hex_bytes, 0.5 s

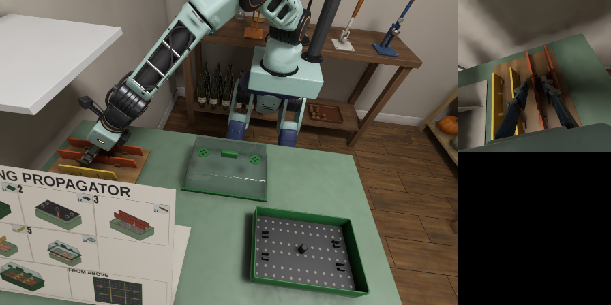R -381 533 428, -64 77 5, 11 3 99, 35. Base. Camera 584, 5 76 65, 100 -7 0

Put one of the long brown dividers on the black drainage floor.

8048007FE800800800FFD800800800
